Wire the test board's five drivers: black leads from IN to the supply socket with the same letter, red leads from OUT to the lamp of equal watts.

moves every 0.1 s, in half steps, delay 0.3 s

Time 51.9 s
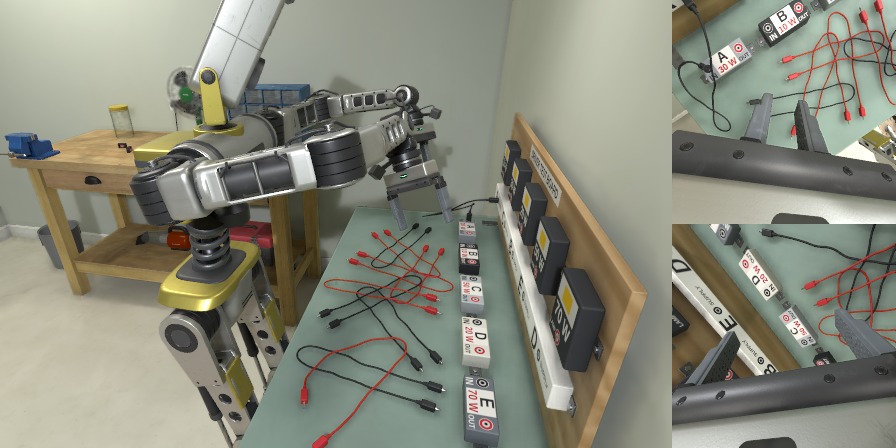C526 R550603451530589466437545564110e502548405 L564600536522590462414500449027e488563588

R511560511519548466500e501558510 Le500502500
R505556512519544466500e499554508
R503552514521540468500e497554506
R501548514521538470500e495554511
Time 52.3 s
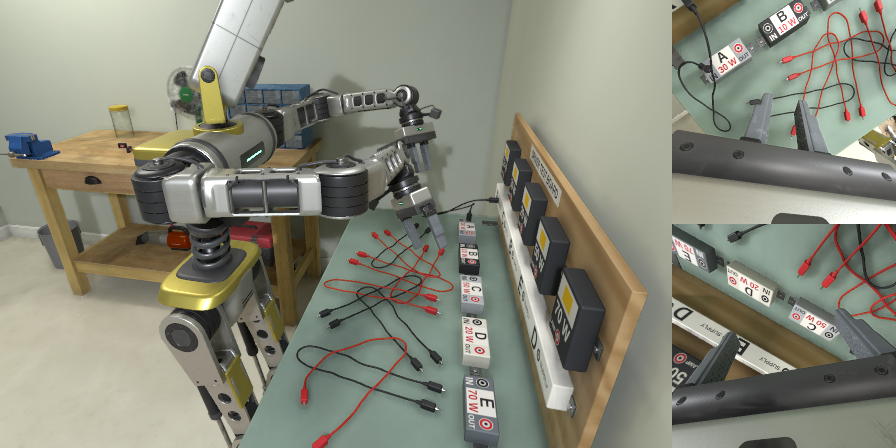C526 R554617453538584462480547586110e504562407 L564600536522590462414500449027e488562588

R497544514519536472500e493548511
R496540517519534474500e493542515
R495536515520530476500e493538511
R495532513518526478500e491538507
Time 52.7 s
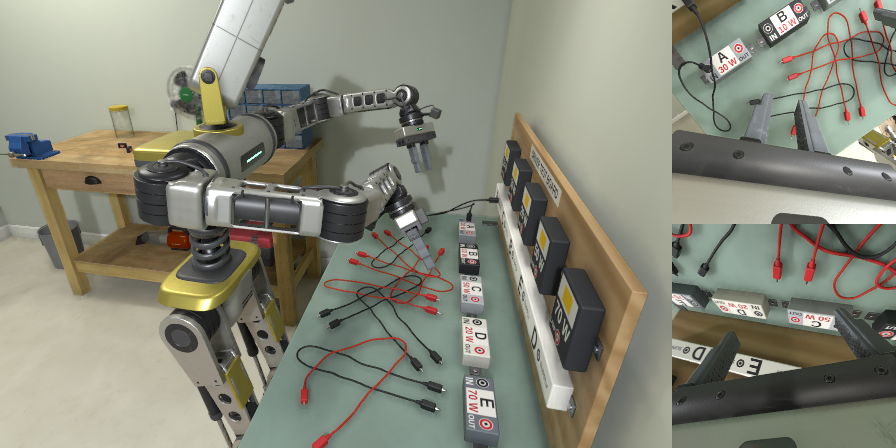C526 R554630456547579462522532592110e503576410 L564600536522590462414500449027e488563588

R495526513516522480500e491534507
R495522513514520482500
R495518511513516487500
R495516509511512489500
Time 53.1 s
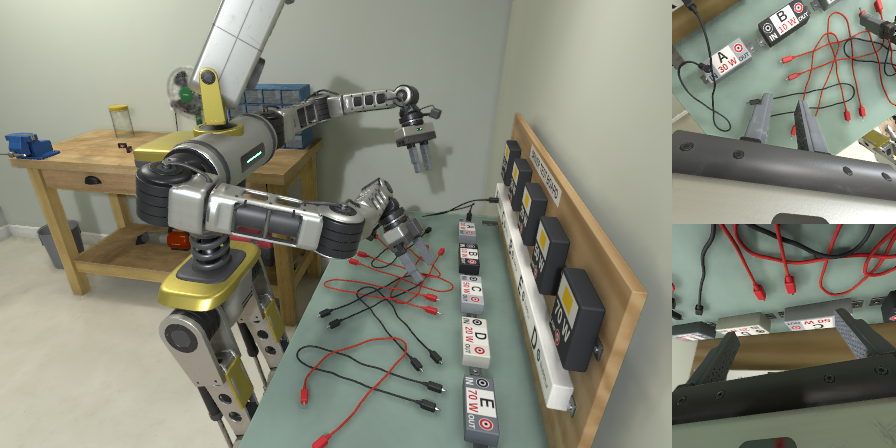C526 R553636459552577462543516589110e502583412 L564600536522590462414500449027e488563588

R497512506509510491500
R498508504506506495500
R498504502502502498500
hold
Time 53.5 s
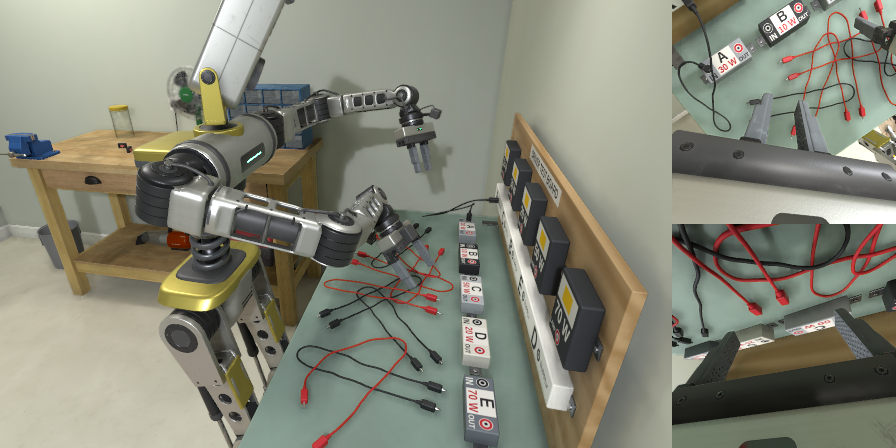C526 R552640461555574463554501584110e500588414 L564600536522590462414500449027e488563588

R500500500500500500500
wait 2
R509512493502490504460
R519526486505482508460e505486471
R522532482505478510460
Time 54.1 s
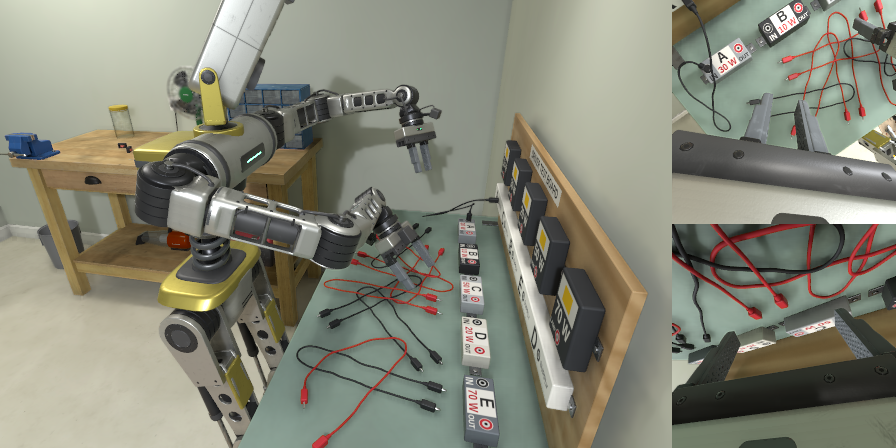C526 R552641462556574463555500583110e500589414 L564600536522590462414500449027e488563588

R522530484505478508500
R517534490503486506500
R513538493500496502460
R508530497500500500460
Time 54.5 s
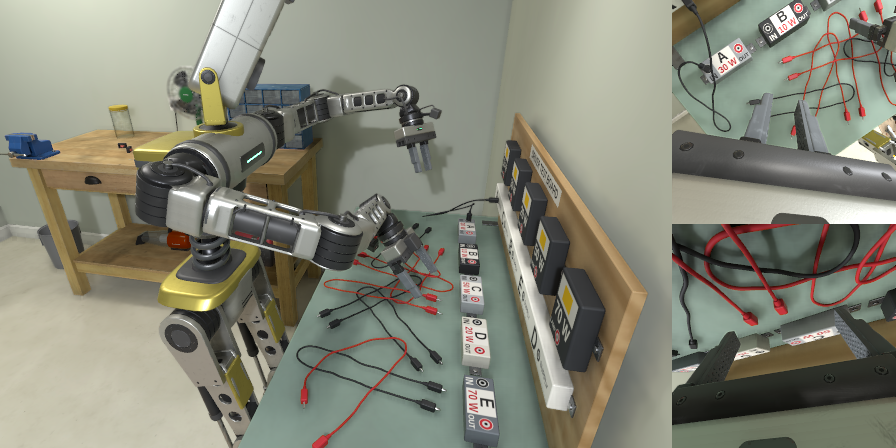C526 R556645459556578471546500589110e500587409 L564600536522590462414500449027e488563588

R502518500500500500468
R500508500
hold
hold
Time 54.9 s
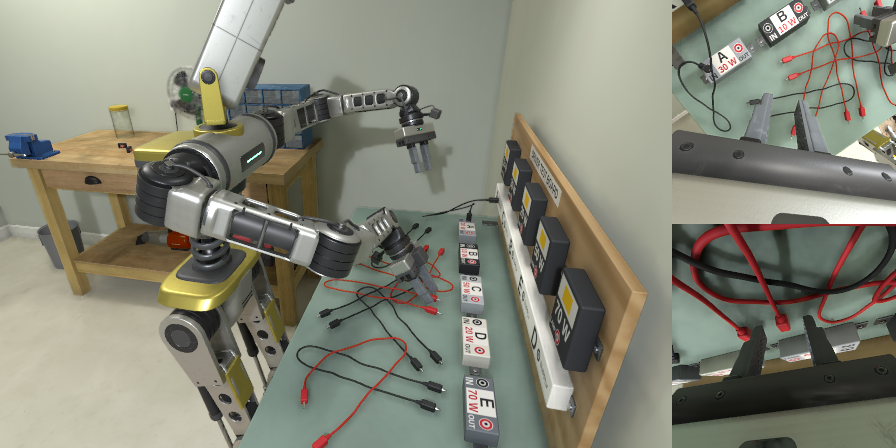C526 R559653457556579475541500591030e499590407 L564600537522590462414500449027e488563588

R500500500500500500474
hold
hold
hold
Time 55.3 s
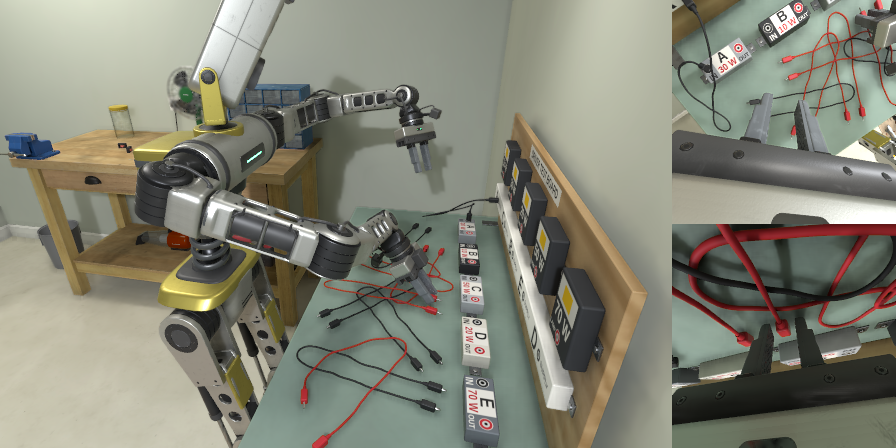C526 R559654457556579475540500592013e499590408 L564600536522590462414500449027e488563588

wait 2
R500480500505510506500
R500462500507520509500
R502460500509526513500
R500470500512530515500
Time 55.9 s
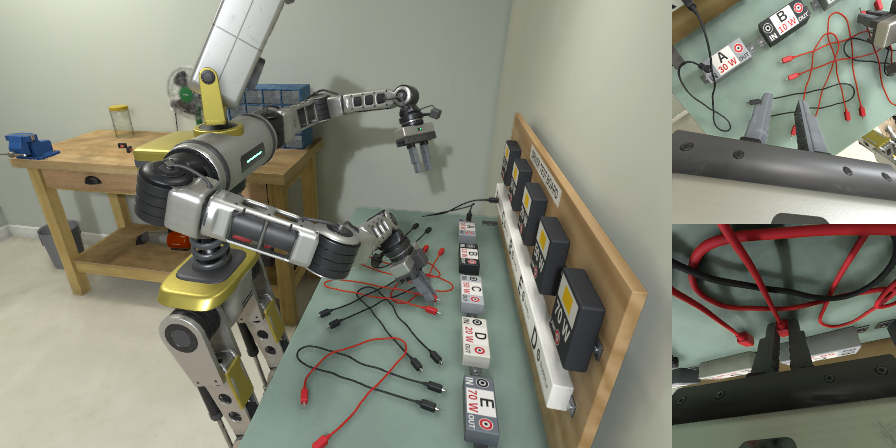C526 R559654457556579475540500592012e499590408 L564600536522590462414500449027e488563588

R502474498513532513500
R502474500515532512500
R502472500515532512500
R502472498515532512500
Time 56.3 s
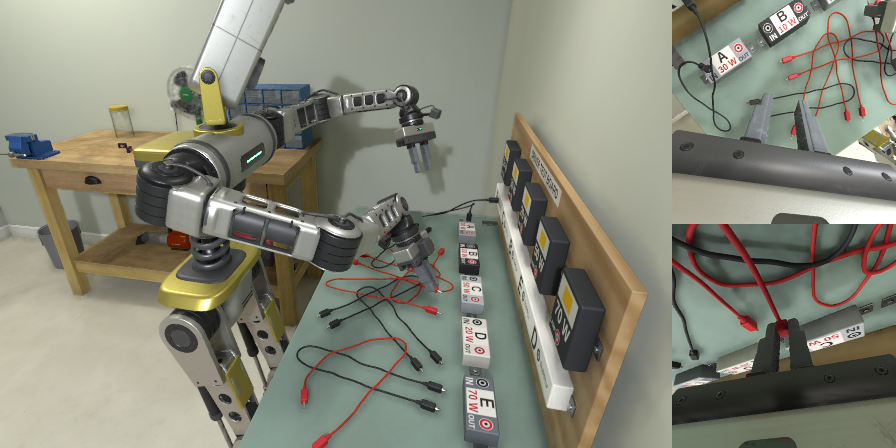C526 R559645457541587472559498581012e501587411 L564600536522590462414500449027e488563588

R502472500517532510500
R504472500517532508500
R506472497519532508500
R506472497519530508500
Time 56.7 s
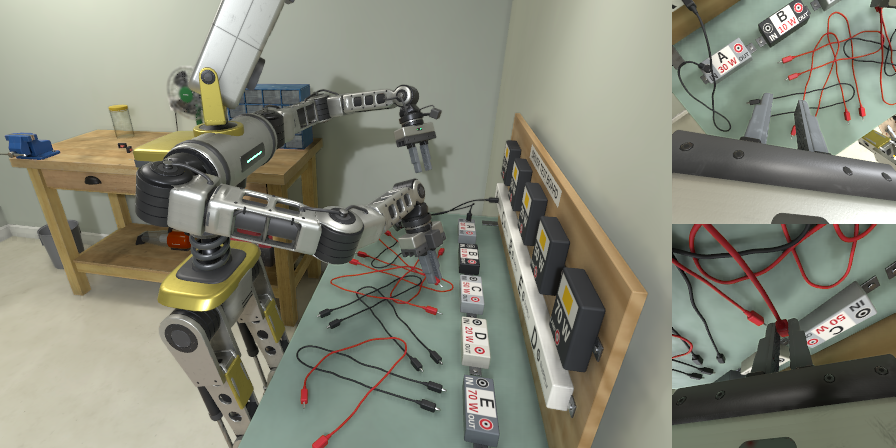C526 R559639457526593475577496563012e501584413 L564600536522590462414500449027e488563588

R506474497519530508500
R506474497521532506500
R508472497521532504500
R510472497521530504500
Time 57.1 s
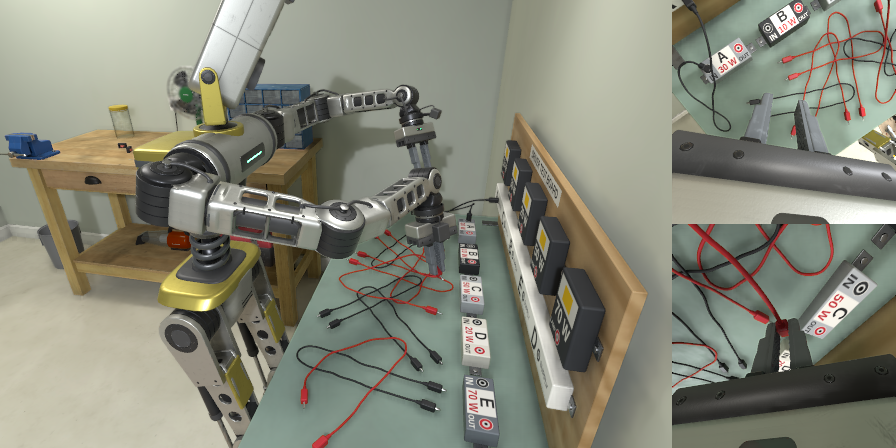C526 R560634457516597482589493545012e502582414 L564600536522590462414500449027e488563588

R512474497521530504500
R514474497522530504500
R516474494522530502500
R517476492522530500500
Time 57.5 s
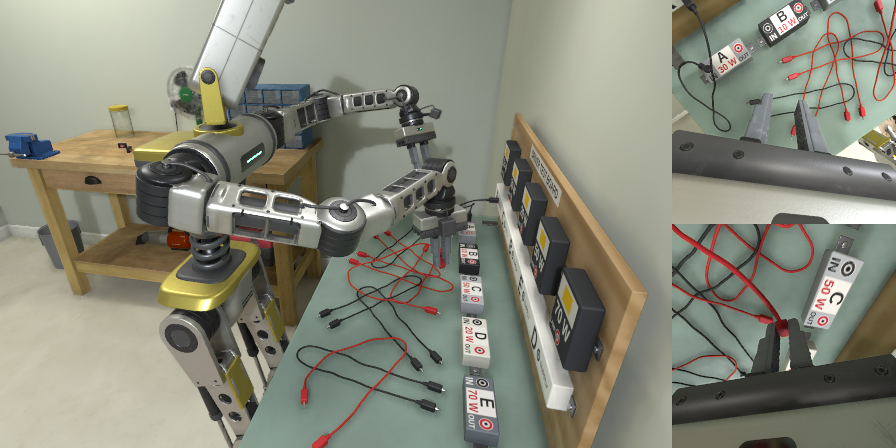C526 R562627456509600497598492518012e502580411 L564600536522590462414500449027e488563588

R521480492522530500500
R523486490524530498500
R525494487524530496500
R525502485524528496500
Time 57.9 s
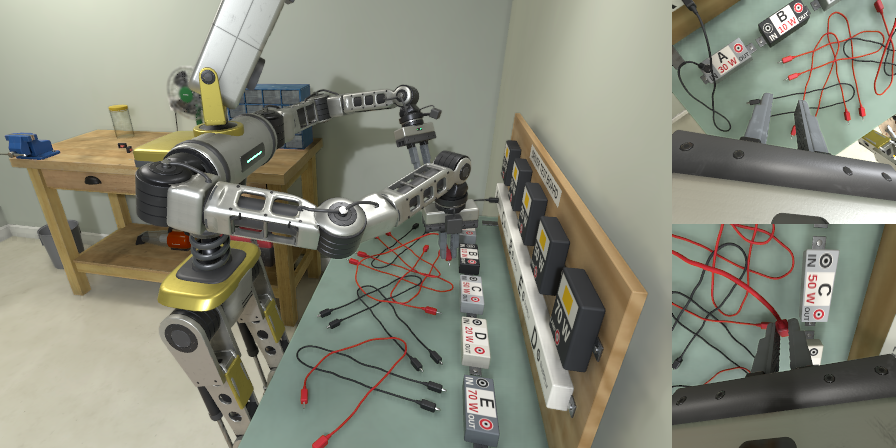C526 R565622455508599510600492497012e502580408 L564600536522590462414500449027e488563588

R523512486524528496500
R521520486523530494500
R519522488523530494500
R519524488523528492500
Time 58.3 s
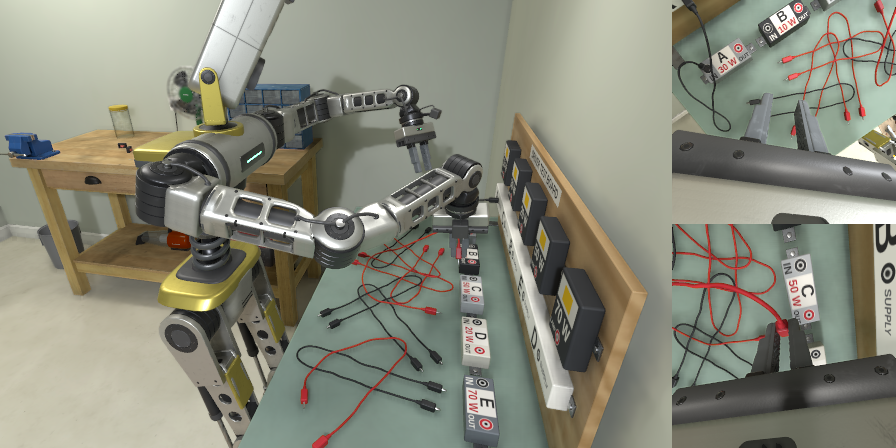C526 R571621452516595527595493470012e501584401 L564600536522590462414500449027e488563588

R517526490521528490500
R515528492521528490500
R513528493523528488500
R513528493523528488500
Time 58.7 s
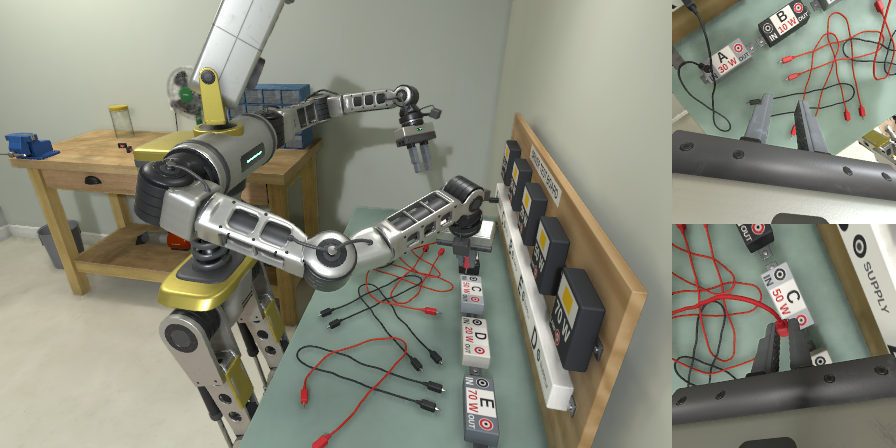C526 R575625449526589537587495451012e497591396 L564600536522590462414500449027e488563588

R514528495521528486500
R514530497519528486500
R512530497517524486500
R512528497513520489500e473540511
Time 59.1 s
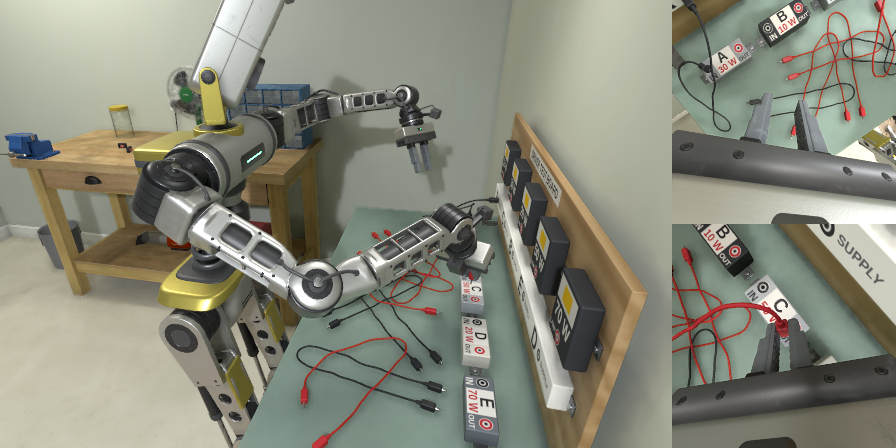C526 R578631447542579544574497433012e491600391 L564600536522590462414500449027e488563588

R506518497507512493500e481530514
R502508500e493510507
hold
hold
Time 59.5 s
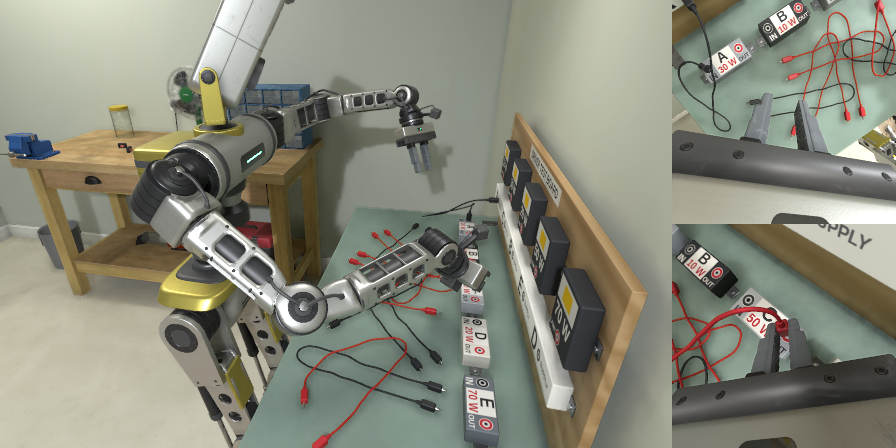C526 R581638446559568544559500420012e484611392 L564600536522590462414500449027e488563588

R500506502
R500512504498500502500
R500514504
R500510502
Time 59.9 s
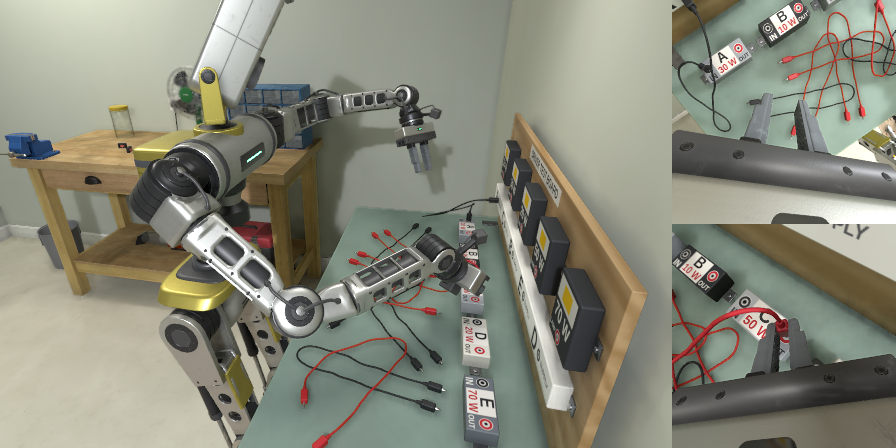C526 R581639446560568543559500419012e483611392 L564600536522590462414500449027e488563588

R498510500
R500512500
R500520500
R500530500
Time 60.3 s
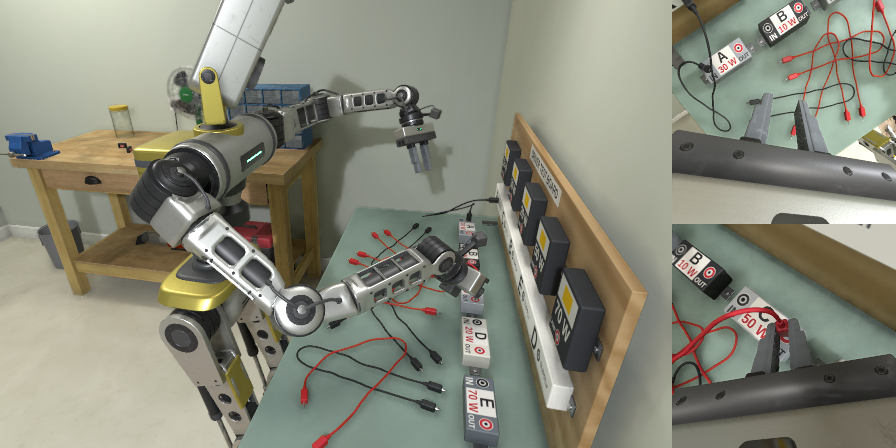C526 R581641447559568543559500419012e483611393 L564600536522590462414500449027e488563588

R500532500
R500534500
R500538500
R500544500
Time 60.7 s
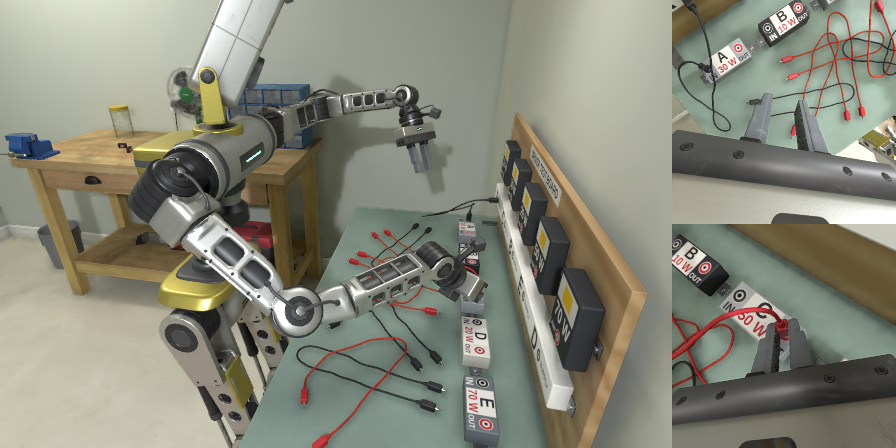C526 R581644447559568543559500419012e483612394 L564600536522590462414500449027e488563588

R500546500
R500544500
R500522500
R500502500
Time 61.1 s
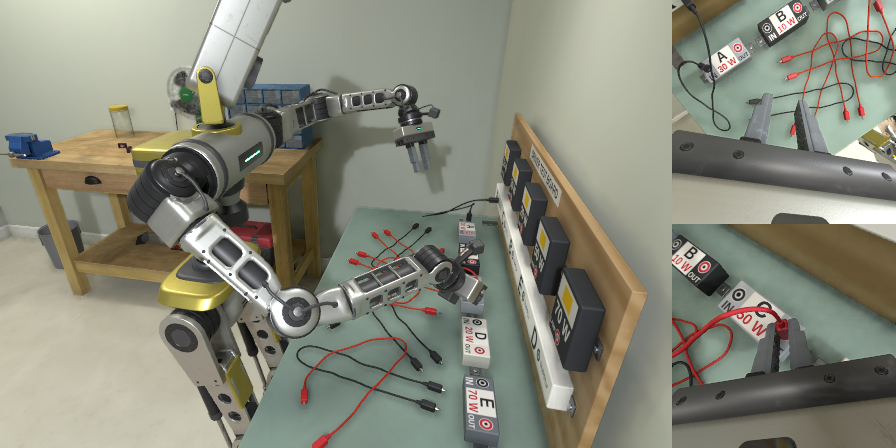C526 R581645447561566544559499419012e482613394 L564599536523590462414501449027e488563588

R500498500
hold
hold
hold
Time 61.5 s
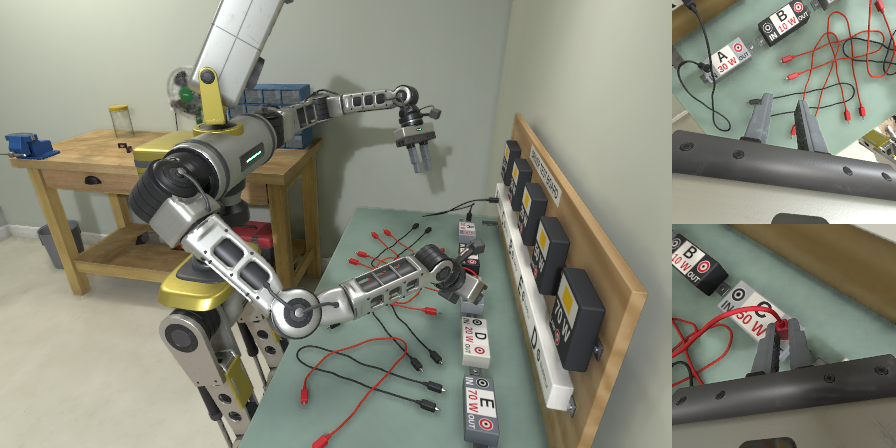C526 R581645447560568543559500419012e483613394 L564600537522590462414500449027e488563588

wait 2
R500502500500500500504
R498506500500500500512
hold
R498500496
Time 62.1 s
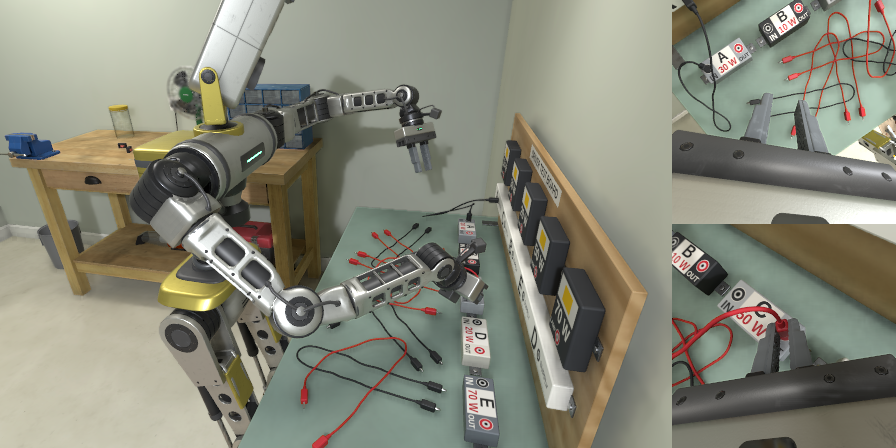C526 R581645447559568543559500419012e483612394 L564600536522590462414500449027e488563588

R480474486e486510483
R463450476500498500500e477514472
R461448474494488505500e487500467
R468460479489478507503
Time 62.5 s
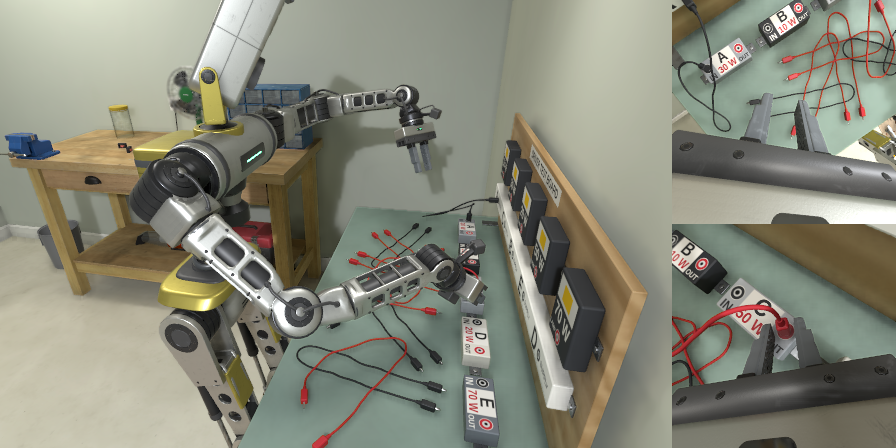C526 R581645447559568543559500419024e483613394 L564600536522590462414500449027e488563588

R476472486485472510500
R481480490483468510500
R483482492483466510500
R483484492483466508500
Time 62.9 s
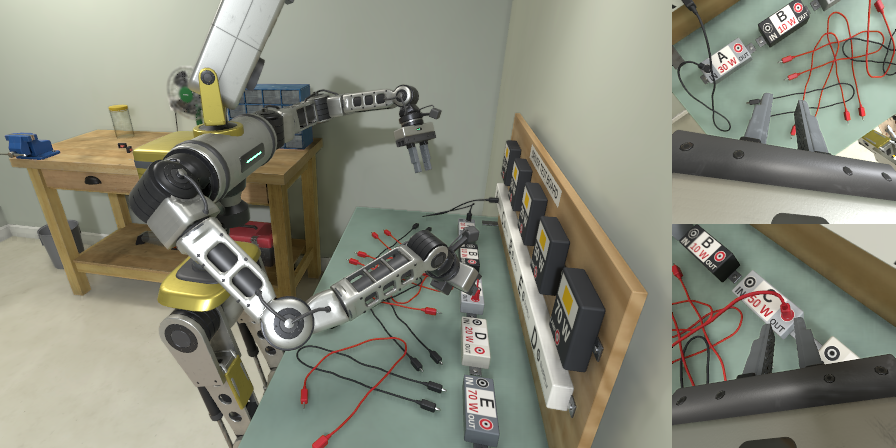C526 R573635442554572545565498424027e480613387 L564600536522590462414500449027e488563588

R483482494481468506500
R483482494481468506500
R483482494481468506500
R481482494480468504500
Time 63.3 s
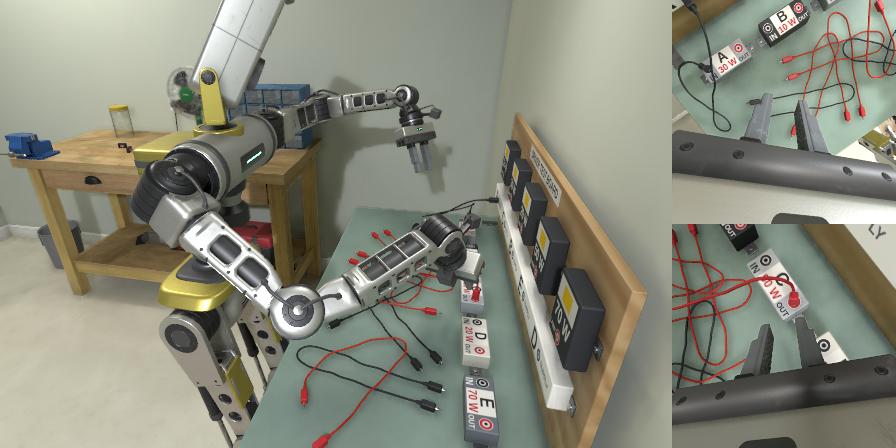C526 R569631440537581546582494444027e485605385 L564600536522590462414500449027e488563588

R482480498480468502500e520462500
R484482498478468502500e520462502
R484482498478468502500
R482482502480468500500
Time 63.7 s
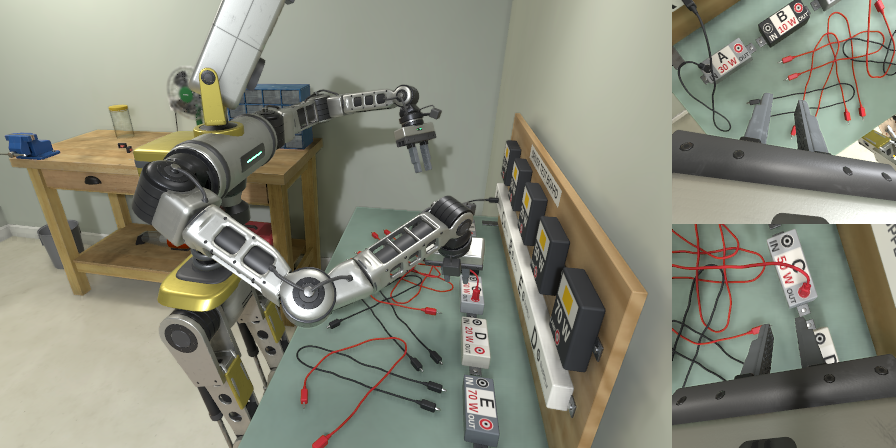C526 R565627439523588540594491466027e490598385 L564600536522590462414500449027e488563588

R482482504480470500500
R481484506478470498500
R481488508478468498500
R479492508478468496500
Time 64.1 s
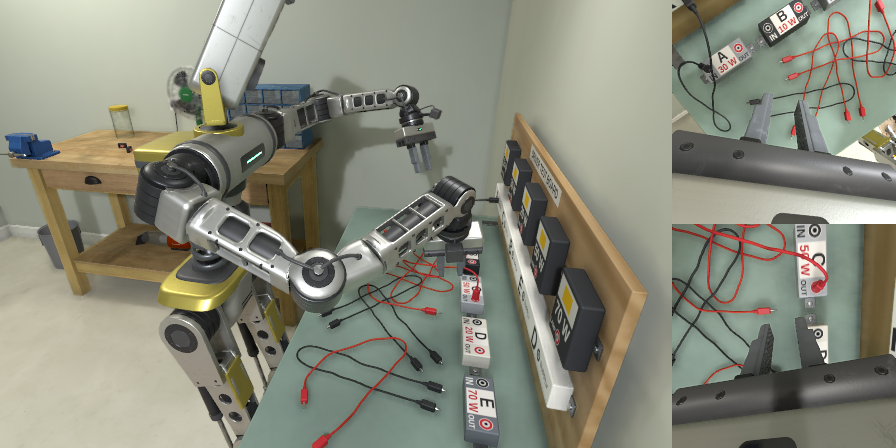C526 R561623438514594530599488492027e494591386 L564600537522590462414500449027e488563588

R479496508479470496500
R479502508479470496500
R481508510477470494500
R483512510477470492500
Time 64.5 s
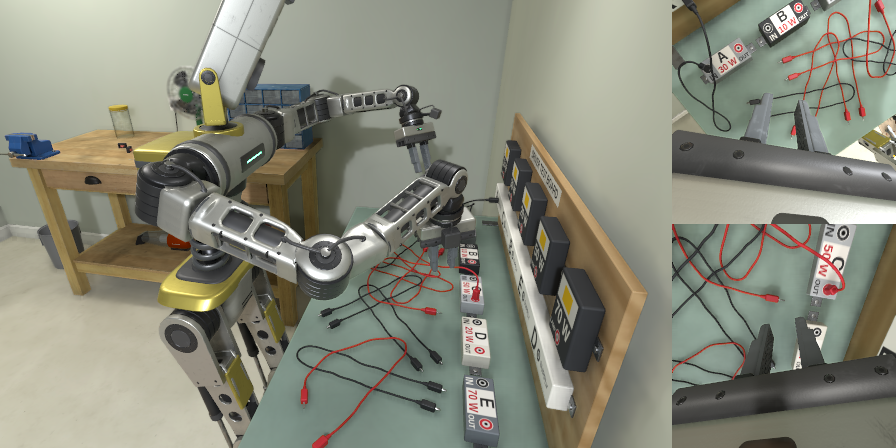C526 R557620440510598516598487518027e497586388 L564600537522590462414500449027e488563588

R485516510479470492500
R487518507479470490500
R489518507481470490500
R489518507481470490500
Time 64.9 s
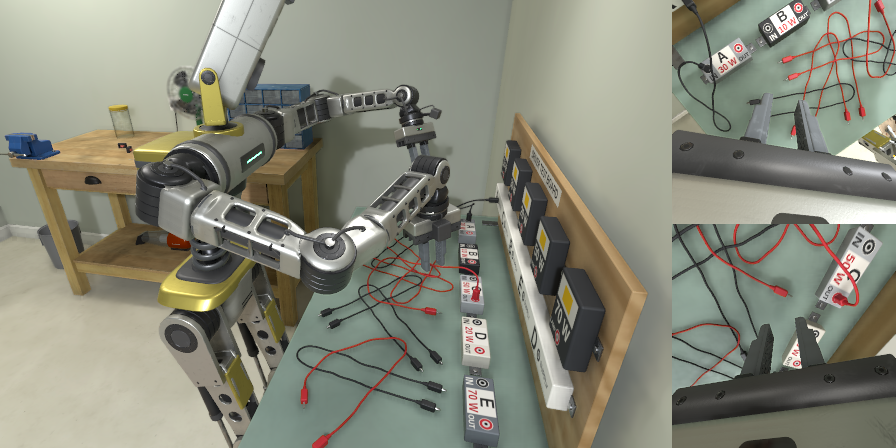C526 R553621442512599502590488542027e498585390 L564600536522590462414500449027e488563588

R490520505481470488500
R492520505480470486500
R492520505482470486500
R494520505482470484500
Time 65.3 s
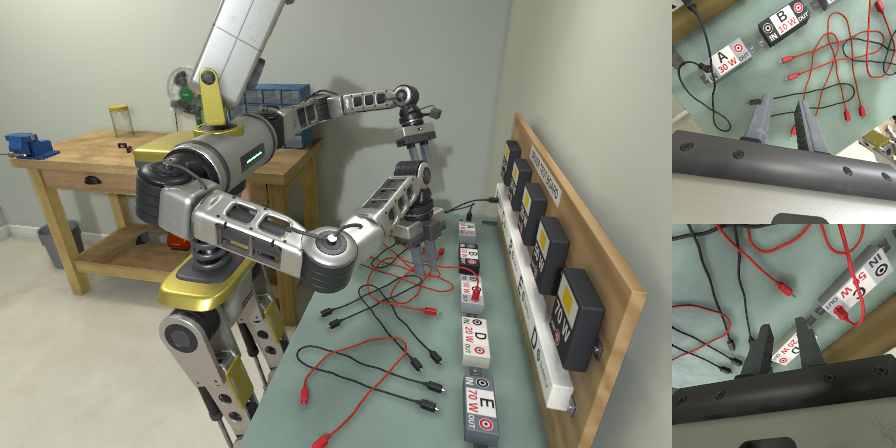C526 R550625444520597490577490563027e498585391 L564600536522590462414500449027e488563588

R496522504482470484500
R496522504484470484500
R496522502486470481500
R498522502486472481500
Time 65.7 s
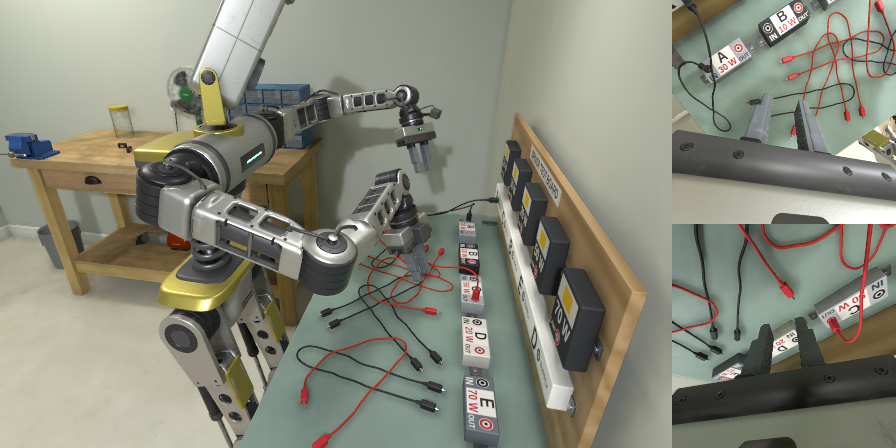C526 R548630445535592483559493580027e498585390 L564600536522590462414500449027e488563588

R500522502488472481500
R500520502488470481500
R500524500490474483500
R500526500494478484500
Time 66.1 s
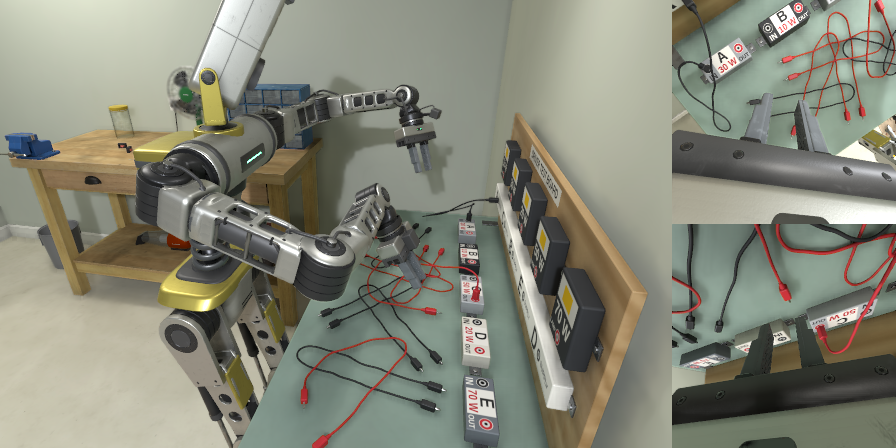C526 R548635445551584482539497592027e496586387 L564600536522590462414500449027e488563588

R500516502497486490500
hold
hold
hold
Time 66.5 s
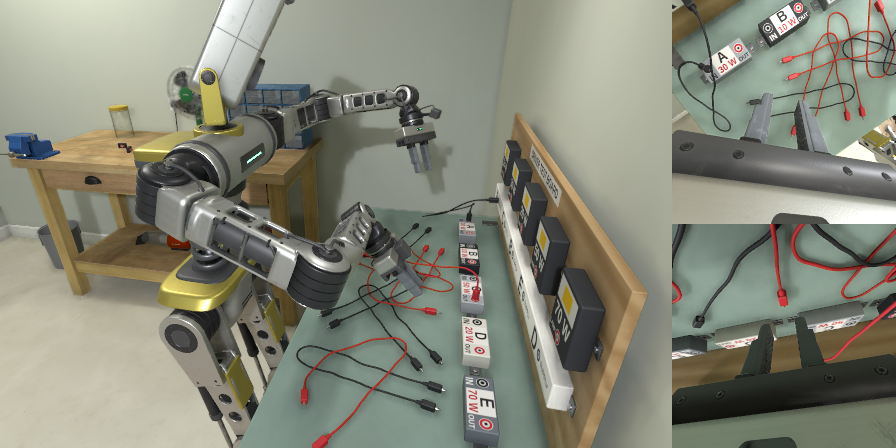C526 R548640446565575488518500598027e494588383 L564600536522590462414500449027e488563588

hold
R524528498500510500500
R544554495500516500500
R538556494500510500500
R521544494500504500500
